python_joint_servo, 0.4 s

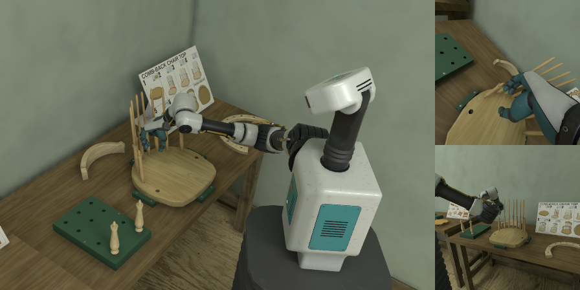R joints 9 54 105 38 -76 32, 471 -493 215, -4 0 -100, 94 -33 -3, 38, tips 15 20 124, 24 73 125, 6 73 125, -10 40 66, -22 39 60. Torso joints 348. Base. Camera 348 838 1244, -6 -80 -60, -99 -1 12
arm.servo_j([0.154, 0.951, 1.839, 0.656, -1.324, 0.555])
arm.gripper.move(0.038)
arm.move_thumb(0.015, 0.020, 0.124)
arm.move_index(0.024, 0.073, 0.125)
arm.move_middle(0.006, 0.073, 0.125)
arm.move_ring(-0.010, 0.040, 0.066)
arm.move_little(-0.022, 0.039, 0.060)
torso.move(0.348)
base.move(0.000, 0.000, 0.000)

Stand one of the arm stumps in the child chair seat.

arm.servo_j([0.186, 0.797, 1.979, 0.685, -1.389, 0.312])
arm.move_middle(0.006, 0.074, 0.125)
arm.move_ring(-0.010, 0.040, 0.065)
arm.move_little(-0.021, 0.039, 0.060)
